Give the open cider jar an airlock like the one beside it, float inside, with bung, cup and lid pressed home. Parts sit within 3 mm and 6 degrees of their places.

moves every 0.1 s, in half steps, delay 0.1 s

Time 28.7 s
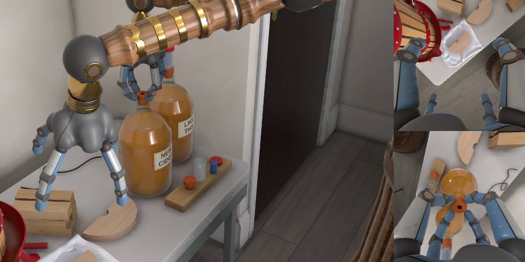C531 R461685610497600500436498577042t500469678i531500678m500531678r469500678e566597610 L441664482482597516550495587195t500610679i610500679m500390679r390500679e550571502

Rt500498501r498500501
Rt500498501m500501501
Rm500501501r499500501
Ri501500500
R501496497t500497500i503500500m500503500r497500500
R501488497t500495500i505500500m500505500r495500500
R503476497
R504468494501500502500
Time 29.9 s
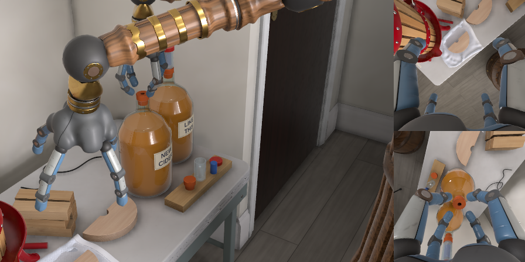C531 R461679606493600501437494577055t500463679i537500679m500538679r462500679e570597610 L440664482482597516549495587195t500610679i610500679m500390679r390500679e550571502

R520502434509502527500e567534467
R530498458508498523500
R540492493508492516500
R552488529509488508500
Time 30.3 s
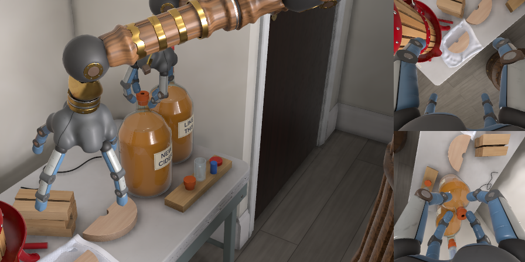C531 R465679595475597508440478577056t500463679i537500679m500538679r462500679e585604604 L441664482482597516550495587195t500610679i610500679m500390679r390500679e550571502

R561488555509484501500
R572506562510480499500e563456531
R578532556514476497500e565456524
R577556541514478497500e559470507
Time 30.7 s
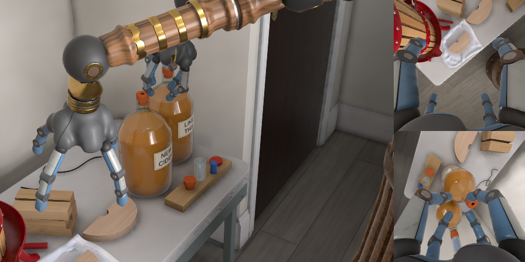C531 R477678604471595512432471567056t500463679i537500679m500538679r462500679e601598607 L441664482482597516550495587195t500610679i610500679m500390679r390500679e550571502

R572574526514480497500e547486497
R562586509514482497500e532500489
R552592499511484496500e518510483
R547598490511486494500e504518480
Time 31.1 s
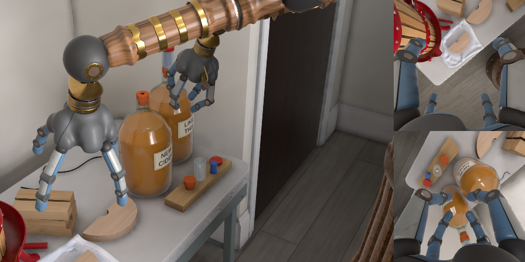C531 R493694611470594517422465552056t500463679i537500679m500538679r462500679e612594607 L441664481482597516549495587195t500610679i610500679m500390679r390500679e550571501

R544598485511488494500e497524478
R540596482509488495500
R536590481508490493500
R530574483506492494500
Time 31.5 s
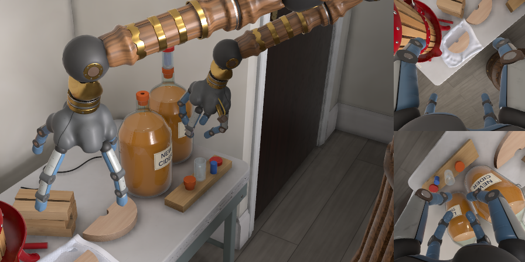C531 R502716609472593521416465541056t500463679i537500679m500538679r462500679e613599602 L440664482482597516549495587195t500610679i610500679m500390679r390500679e550571501

R523556486505494496500e484520484
R514538491e487514492
R510524492501498497500
R507510496
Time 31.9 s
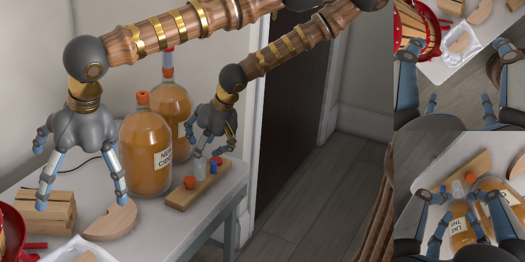C531 R507730606473593524413466536056t500463679i537500679m500538679r462500679e611604597 L441664482482597516550495587195t500610679i610500679m500390679r390500679e550571501

hold
hold
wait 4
R501500502499500503500
R497504505496502506500
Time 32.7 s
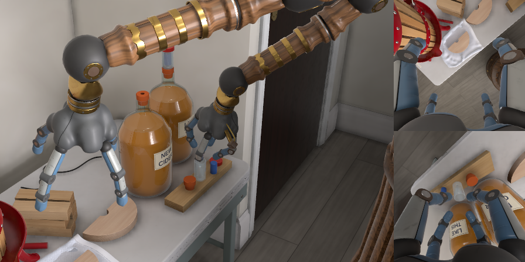C531 R507731606474594524412467535056t500463679i537500679m500538679r462500679e610604597 L441664482482597516549495587195t500610679i610500679m500390679r390500679e550571502

R495514510487502506500
R492524513480502505500
R491532516477502495500
R489534512475502483500
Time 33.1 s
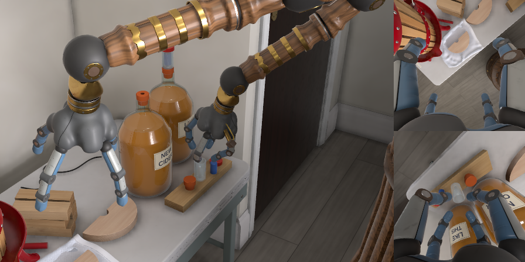C531 R506735608471594516414467539056t500463679i537500679m500538679r462500679e608603600 L441664481482597516549495587195t500610679i610500679m500390679r390500679e550571502

R488528508480502477500
R489520504486500477500
R496516499491498480500e423492516
R499512498493498485500e439496508
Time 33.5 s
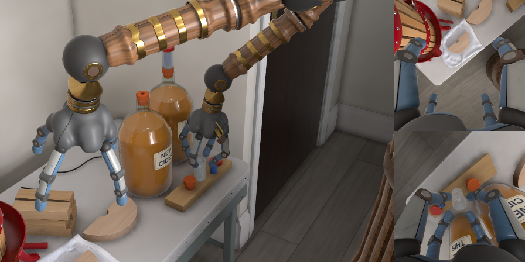C531 R504742610486599502411486544056t500462679i537500679m500538679r462500679e590600608 L440664482482597515550495587195t500610679i610500679m500390679r390500679e550571502

R500514500494500489500
R498516501495500491500
R499516498497500492500
R501516497498500494500
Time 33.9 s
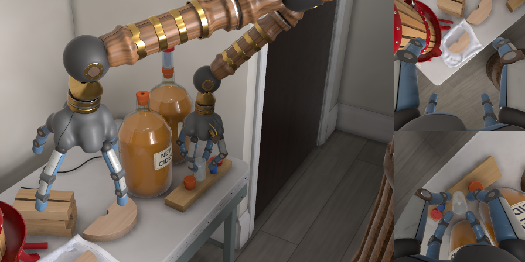C531 R503746610495600497410497544056t500462679i537500679m500538679r462500679e579600608 L441664482482597516549495587195t500610679i610500679m500390679r390500679e550571502

hold
R502500499
hold
hold
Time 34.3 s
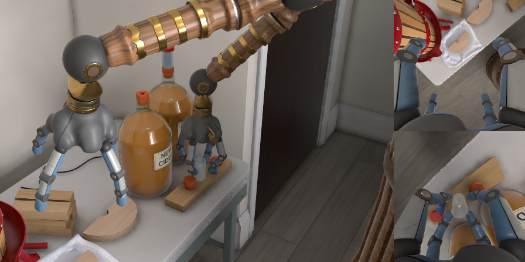C531 R503748610498600496410500544056t500463679i537500679m500538679r462500679e576601607 L440664482482597516549495587195t500610679i610500679m500390679r390500679e550571502

hold
Rt500505500i495500500m500495500r505500500
hold
Rt500505500i495500500m500495500r505500500
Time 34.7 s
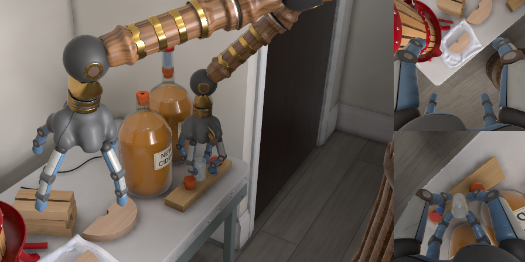C531 R503748610498600496410500544051t500465679i535500679m500536679r464500679e576601607 L440664482482597516549495587195t500610679i610500679m500390679r390500679e550571501

Rt500505500i495500500m500495500r505500500
Rt500505500i495500500m500495500r505500500
Rt500505500i495500500m500495500r505500500
Rt500505500i495500500m500495500r506500500
